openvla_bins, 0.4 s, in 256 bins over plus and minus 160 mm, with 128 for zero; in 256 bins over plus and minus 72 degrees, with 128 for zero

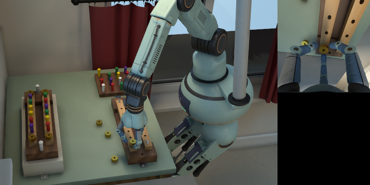R -21 179 1593, -6 81 59, 99 13 -8, 38, tips 0 -27 147, 23 13 147, -23 13 146. Base. Camera 1155, 5 -81 -59

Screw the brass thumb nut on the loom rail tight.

128 128 128 132 69 85 31 128 135 127 120 124 127 135 124 127 128 128 128
